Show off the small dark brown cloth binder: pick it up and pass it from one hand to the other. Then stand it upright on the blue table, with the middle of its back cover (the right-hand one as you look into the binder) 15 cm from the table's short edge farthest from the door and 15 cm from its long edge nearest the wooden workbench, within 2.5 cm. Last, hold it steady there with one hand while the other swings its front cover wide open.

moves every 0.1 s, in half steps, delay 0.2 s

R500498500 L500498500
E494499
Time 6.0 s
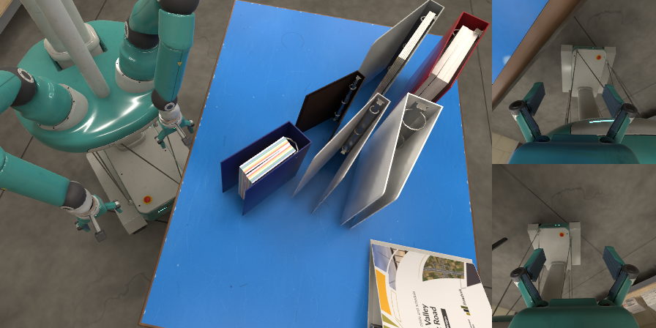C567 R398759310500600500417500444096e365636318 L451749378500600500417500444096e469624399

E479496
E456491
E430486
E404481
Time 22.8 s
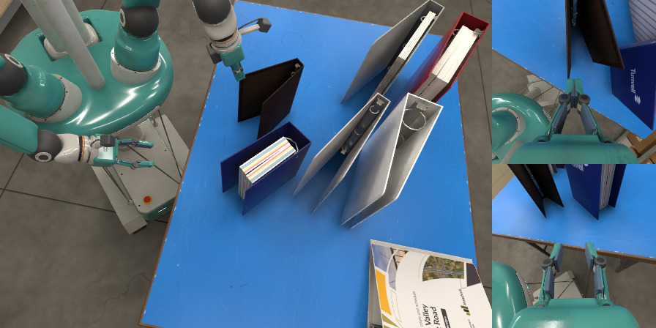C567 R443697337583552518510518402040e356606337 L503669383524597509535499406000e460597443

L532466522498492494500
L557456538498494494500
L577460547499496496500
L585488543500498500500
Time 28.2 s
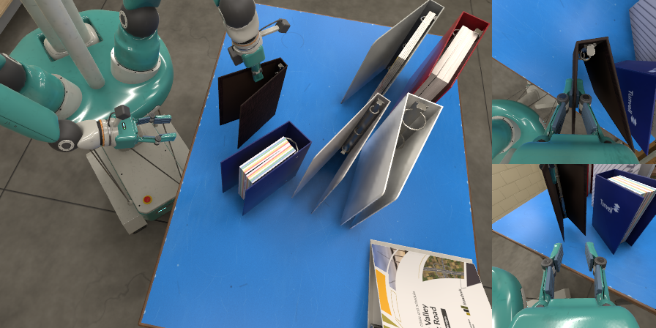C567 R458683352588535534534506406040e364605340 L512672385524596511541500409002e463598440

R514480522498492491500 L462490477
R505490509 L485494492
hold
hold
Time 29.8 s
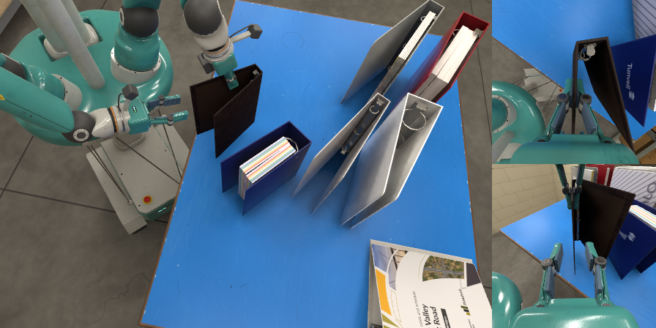C567 R465676361587526542543500410040e370605343 L498669377523597511544500410002e461597437

R559516529
R552512527
R539508522
R526506515
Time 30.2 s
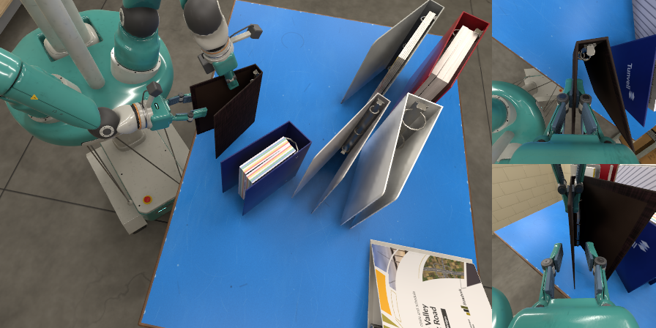C567 R477680366587526542544500410040e381608344 L498669377523597511543500410002e461597437

R511502507
hold
hold
R498496501499500498460
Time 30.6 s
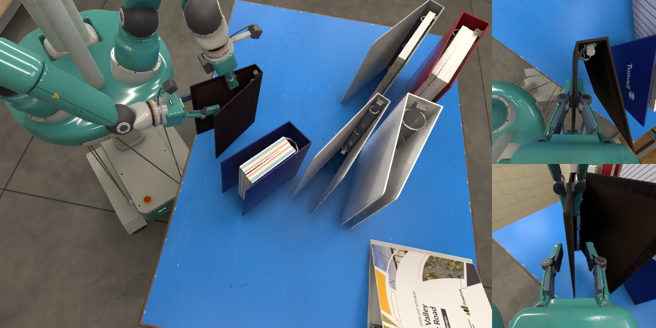C567 R484682370587526542544500410040e387611346 L498669377523597511544500410002e461597437

hold
hold
hold
hold
hold
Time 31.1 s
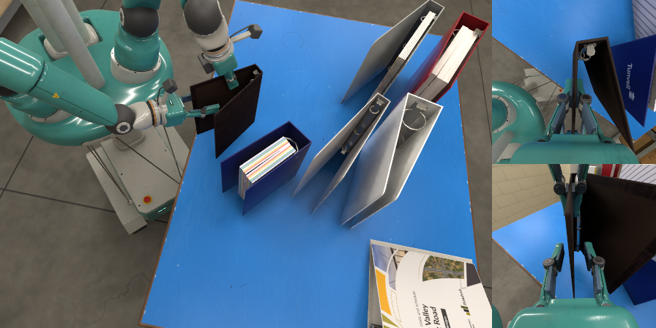C567 R484681370587526542544500410031e387611346 L498669377523597511544500410002e461597437

L498496501
hold
hold
hold
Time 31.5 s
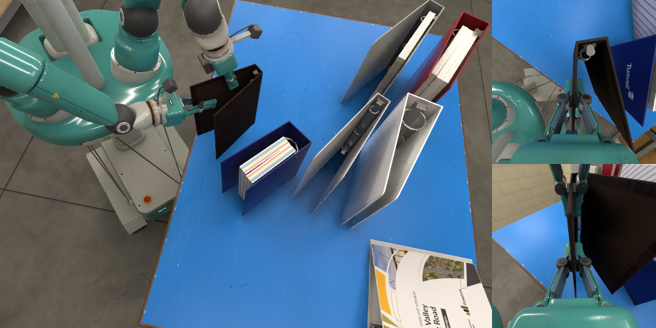C567 R484681370587526542544500410003e387611346 L498669377523597511544499410002e461597437

L498498501502500499534
hold
R500496500500500500500
R500496500
hold
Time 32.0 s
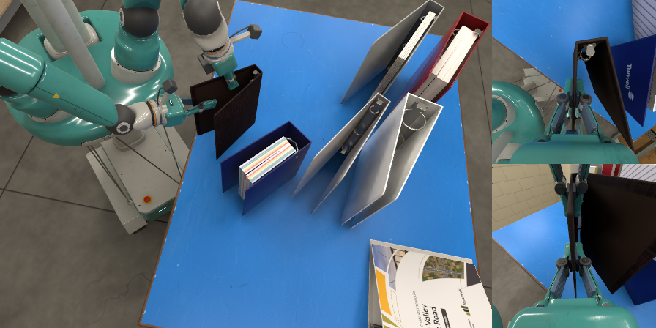C567 R484682370587526542544500410002e387611346 L498669377523597511544500410002e461597437

hold
hold
hold
L498488501
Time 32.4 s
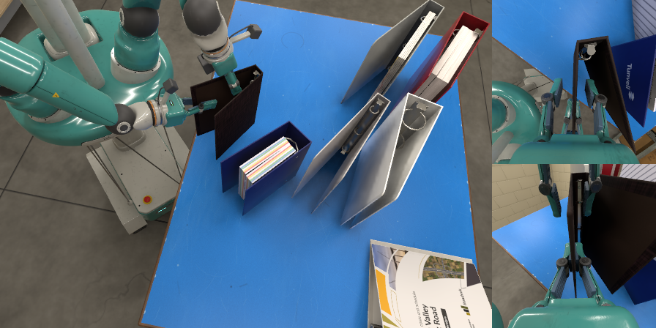C567 R484682370587527542544500410002e387611346 L498669377524597511544500410040e461597437

L494472500
L489448496
R496496498 L485424492498500501500
R485496486502496499500 L486416478494500502510
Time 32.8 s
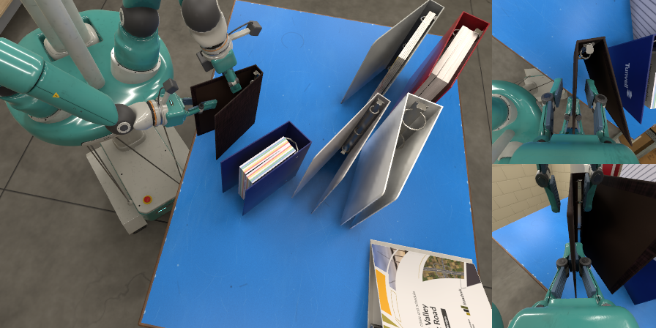C567 R484682370587527542544500410002e387611346 L497665377524596511544500410040e460597437

R466496466502490499500 L489424457487500506500
R446496443500486497500 L494440431479500513500
R431498422500482497500 L497456410472500516500
R425498409502480499500 L498470396467498520500
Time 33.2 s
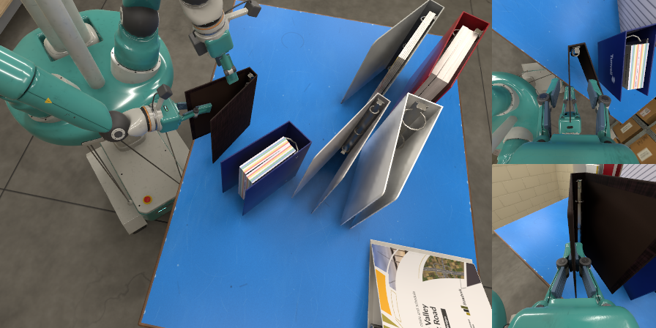C567 R479682365585527546548500412002e384611343 L495649370520598504544495410050e459597436

R425500403502480499500 L496480390465496524500
R430502399500484497500 L494490389465494527500
R437504396500486497500 L496498390467492529500
R445506392500486500500 L496504390468490530500
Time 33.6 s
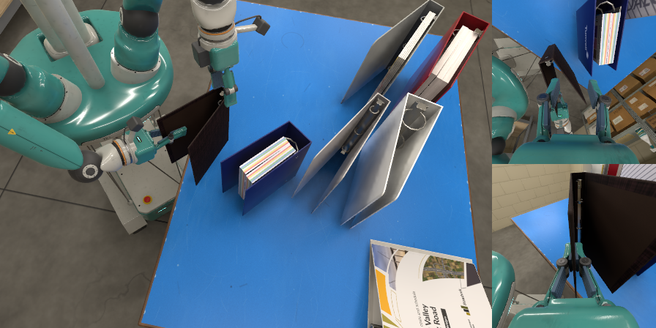C567 R463682345577526558560500420002e373614332 L494643348505598482548482414050e463599425

R455508389500490500500 L496512390469488534500
R467510384502494499500 L497518392470486536500
R481512382 L501524394472484537500
R498514381500504497500 L503528395473482539500
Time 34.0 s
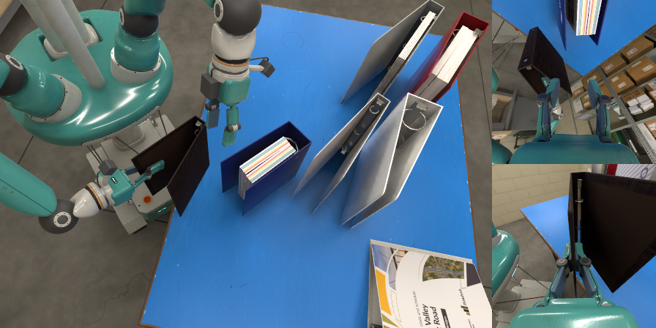C567 R452684322572527564566500425002e367621321 L493645324484590460559476423050e468606411

R515514382500510497500 L507534397474480541500
R532516386500516497500 L512538400475480542500
R547518392500520497500 L515544403477478544500
R556520402500522497500 L517546412478478542500
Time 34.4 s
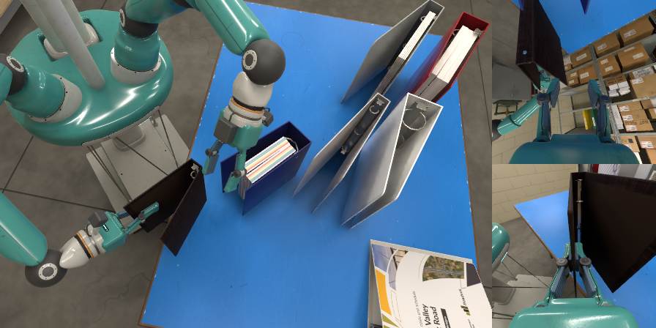C567 R453688296574527562564500423002e370636312 L494652302467574442574482435050e475617398

R557520419502522496500 L516544423482480537500
R547518444502518496500 L513532444485486526500
R528516471500512497500 L508518469490490516500
R512512490500506497500 L504504489
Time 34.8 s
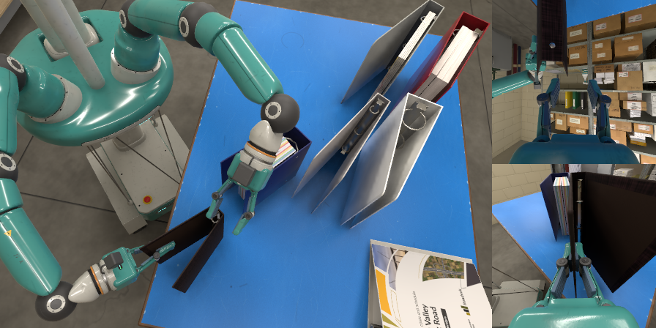C567 R464693277582527551553500415002e378656307 L497661284458555428585497448050e481633386

R504508499
R501506502
hold
R501500502500500500512
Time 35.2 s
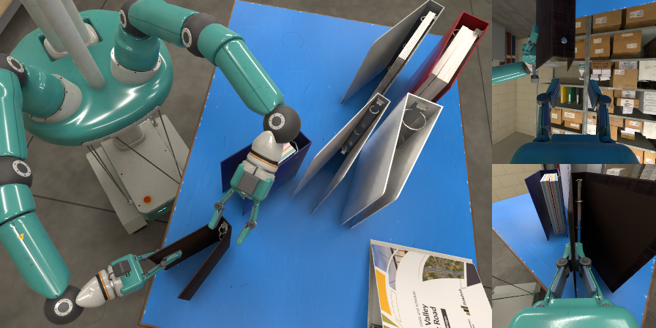C567 R467696274584527548549500413002e381664306 L498663281457550425587500451050e482638384

R501498502500500500500
hold
hold
hold
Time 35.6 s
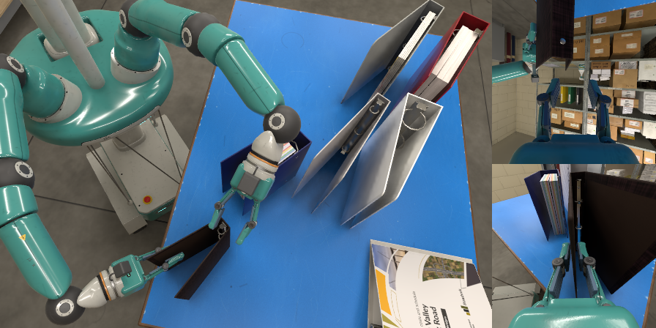C567 R467697274584526548549500413018e382665306 L498663281458550425587500451050e482638384

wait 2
R498496501500500500482 L492510491
L486526480
L480540470
L476546465
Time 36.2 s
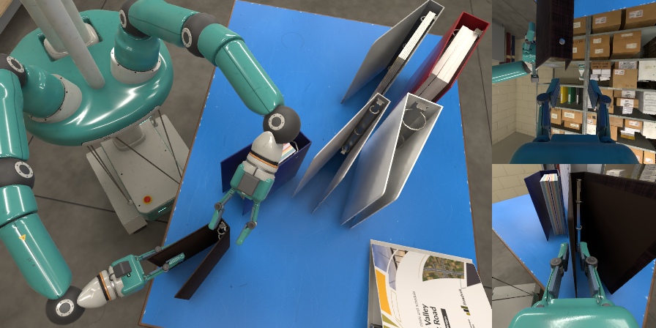C567 R467697274584526548549500413018e382665306 L498664280458550425587500451050e482638383

L477546464
L481542469
L486532478
L490520485
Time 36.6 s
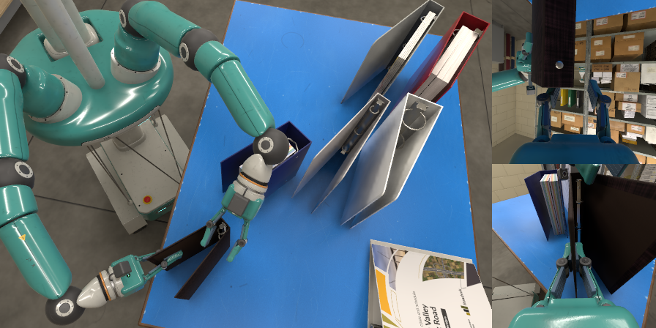C567 R467697274584526548550500413003e382665306 L493674273457550425587500451050e480645378

hold
L497500500
hold
L498496501500500500460
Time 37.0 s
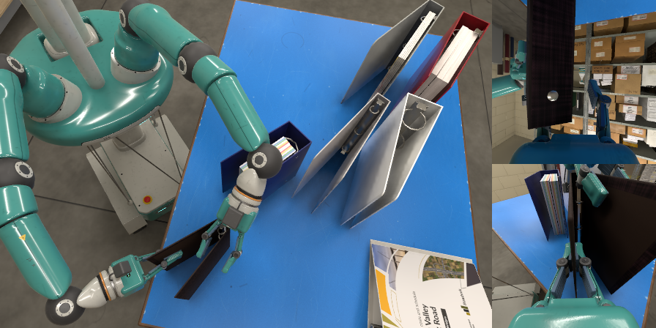C567 R467697274584526548550500413002e382665306 L491680269458550425587500451050e479650375

L498496501500500500460
L498498501500500500460
hold
L498496501500500500460
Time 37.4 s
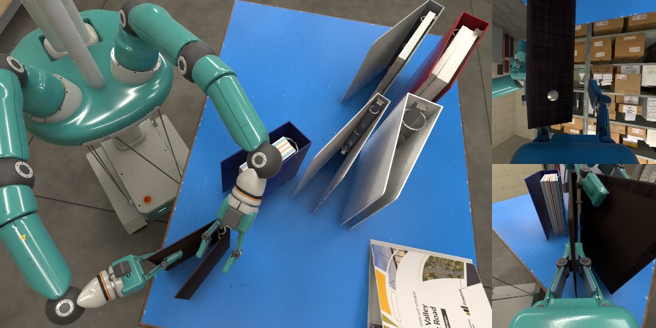C567 R467697274584526548550500413002e382665306 L491679269458550425587500451049e479649375

hold
hold
hold
hold
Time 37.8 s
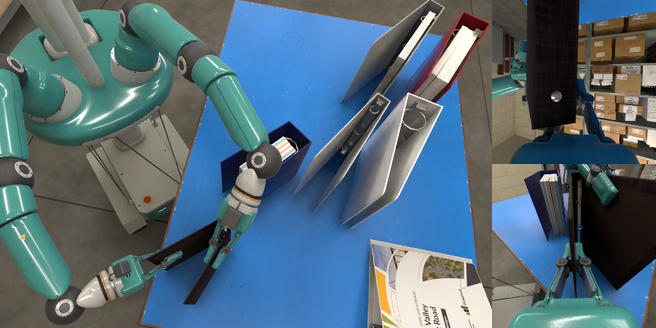C567 R467697274584526548549500413002e382665306 L491680269457550425587500451003e479649375

hold
hold
hold
R497498505500504500500
R495498510500510500500
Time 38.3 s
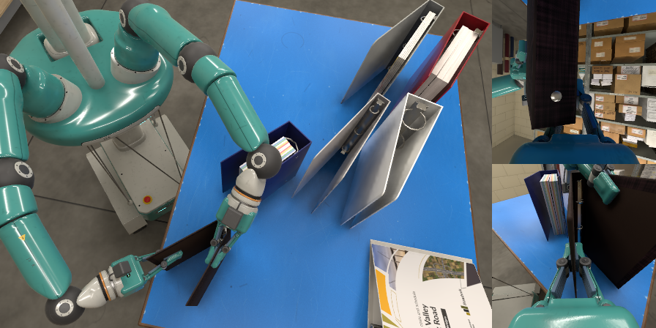C567 R467697274584526548549500413002e382665306 L491680269457550425587500451002e479649375

R490496516500516500500
R487496522500522500500
R484496527500530500500
R485496531500534500500
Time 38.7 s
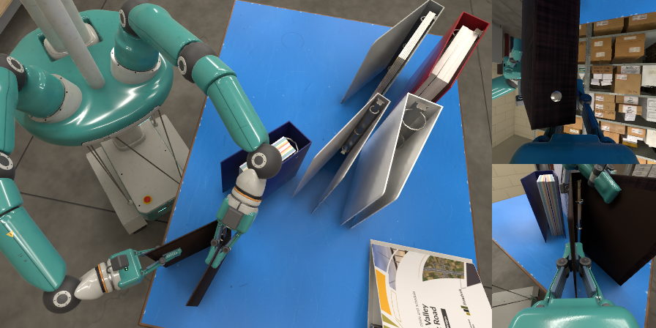C567 R466697276588526540541500409002e377655307 L491679269457550425587500451002e479650375

R486494536503538500500
R487494537503540500500
R490494538500538500500
R493494538500536500500
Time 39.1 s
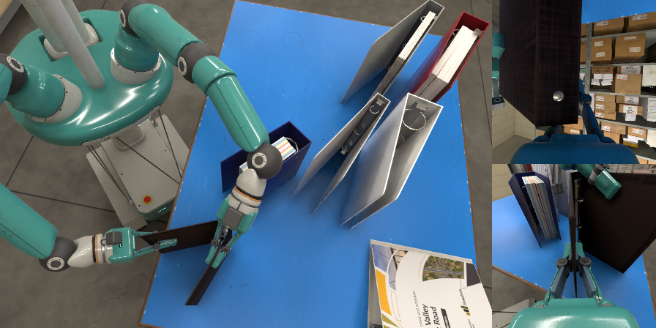C567 R463697283595526515516500401002e369636311 L491680269457550425587500451002e479650375

R497494534502534499500
R499496533502532499500
R502496530502532499500
R503496531502532499500
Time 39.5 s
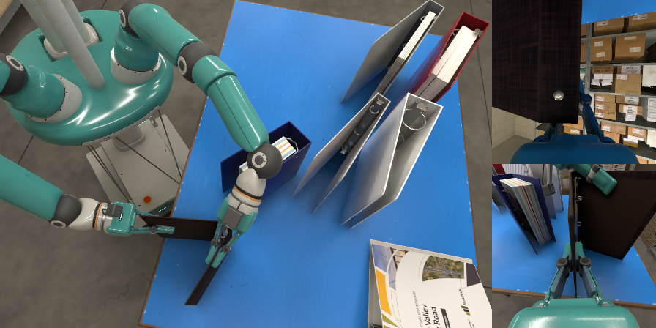C567 R462697290596526489489500401002e367625318 L491680269457550425587500451002e479650375

R506496532499532498500
R509496532499534498500
R511496535502538499500
R513496534502538499500
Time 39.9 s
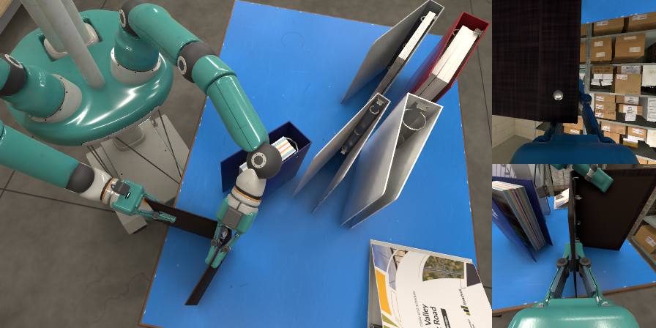C567 R463697297591526467466500406002e372620324 L491679269457550425587500451002e479649375

R517496533500540497500
R519496531500540497500
R518496527499534498500
R513496518499526498520
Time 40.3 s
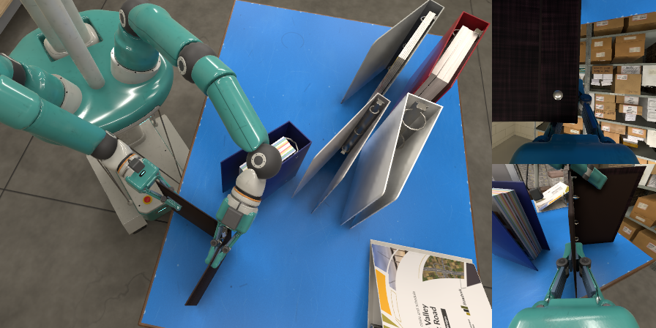C567 R466697305578526443441500420002e385618334 L491680269457550425587500451002e478650375

R505496509500514497500
hold
hold
hold
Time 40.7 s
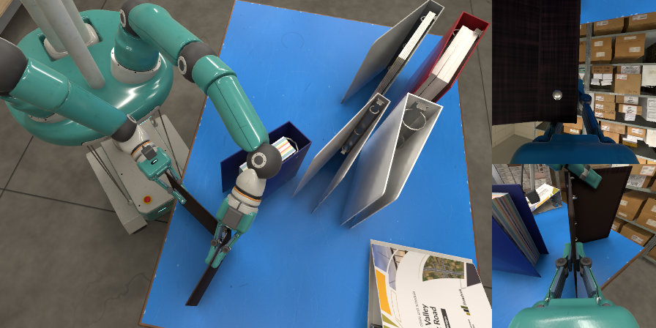C567 R469696309568526431429500430009e395618343 L491679269457550425587500451002e479649375

hold
R501498504500500500521
R510498515500496500500
R522498529500492500500
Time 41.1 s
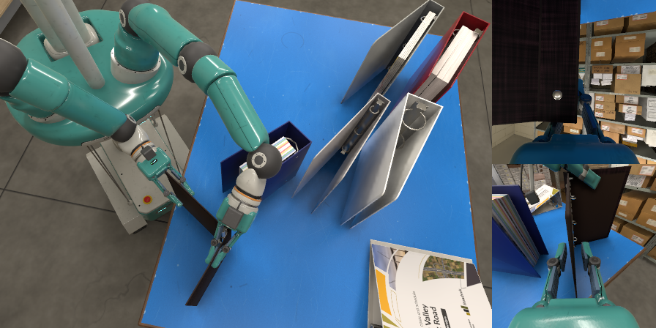C567 R469697309568526431429500430028e395618343 L491679269457550425587500451002e479649375

R532498541500486500500
R541496544500484500500
R546496542500484500500
R547496536500484500500
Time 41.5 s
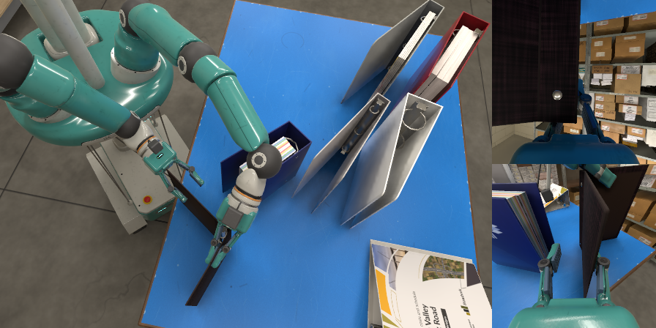C567 R474697315573526437434500425047e397619345 L491679269457550425587500451002e479649375

R533498527500488500500
R516498513500494500500
R505496503
R501496502
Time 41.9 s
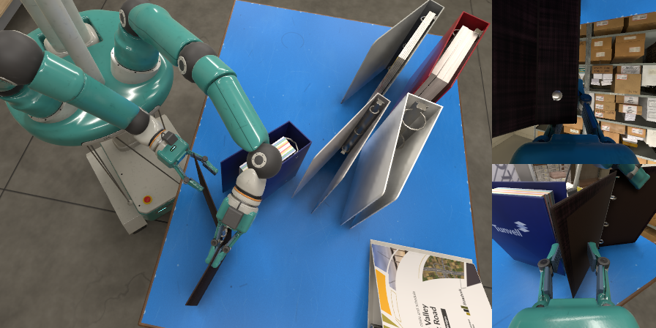C567 R483697321578526443441500419047e400620348 L491679269457550425587500451002e479649375

hold
hold
L500496503500500500534
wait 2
L498498501
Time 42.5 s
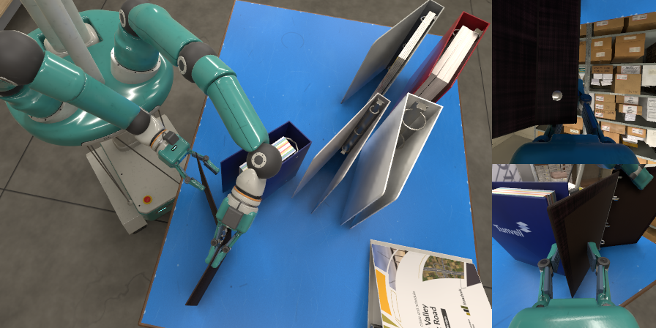C567 R483697321579526444442500419047e401620348 L491679269457550425587500451002e479649375

hold
hold
hold
hold
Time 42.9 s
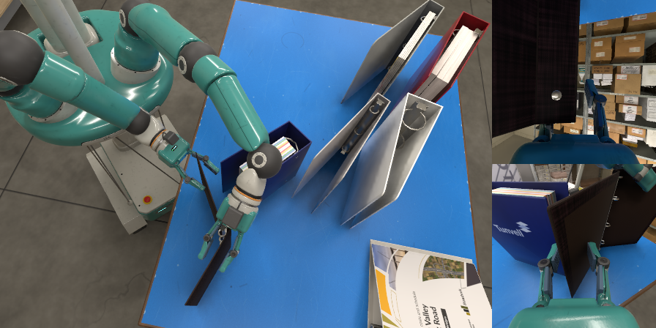C567 R483697321579526444442500419047e401620348 L491680269457550425587500451040e479649375

R492496506500496500500 L498488501500498500500
R479498515500490500500 L497472503500496500500
R460498524500484500500 L497448505499492498500
R441502532500476500500 L497428505499486498500
R429506534499470498500 L500418506500482500500
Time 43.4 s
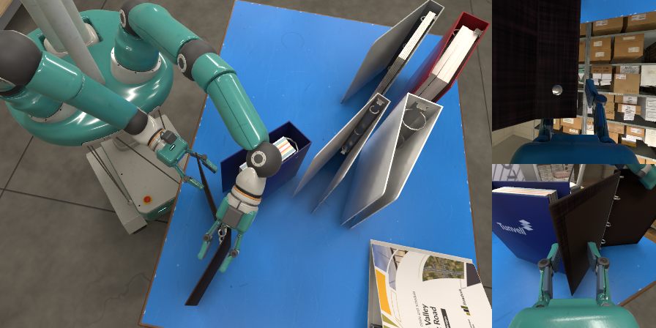C567 R481697323580526447445500417047e399619347 L491678269458550424588500452040e478647375

R425512530500468500500 L501416504500482500500
R433516523500468500500 L504426502500486500500
R442518515500472500500 L503442500500488500500
R458514509500480500500 L503462500500492500500
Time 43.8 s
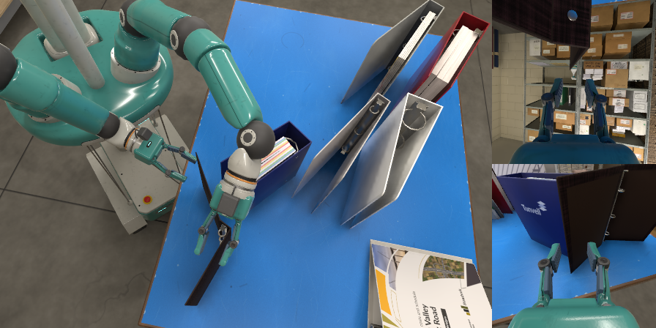C567 R467699329589526464462500407047e390617340 L491662270468550420593500463040e476635380

R477506504500488500500
hold
hold
R498498501
